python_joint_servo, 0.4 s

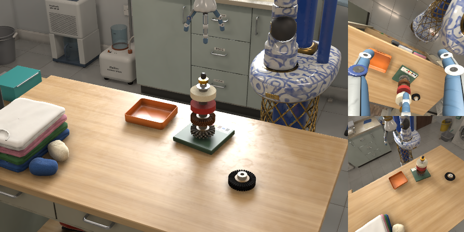R joints -28 0 -65 104 0 76 -127, 345 -218 315, 0 0 -100, 0 100 0, 142, tips 0 -82 147, 71 41 147, -71 41 147. Torso joints 574. Base. Camera 2071 679 1105, -73 -44 -52, -51 86 -2
arm.servo_j([-0.480, 0.002, -1.133, 1.818, 0.002, 1.322, -2.225])
arm.gripper.move(0.142)
arm.move_thumb(0.000, -0.082, 0.147)
arm.move_index(0.071, 0.041, 0.147)
arm.move_middle(-0.071, 0.041, 0.147)
torso.move(0.574)
base.move(0.000, 0.000, 0.000)

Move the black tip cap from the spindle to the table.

arm.servo_j([-0.481, -0.002, -1.133, 1.819, -0.002, 1.323, -2.222])
base.move(0.069, -0.029, 0.063)
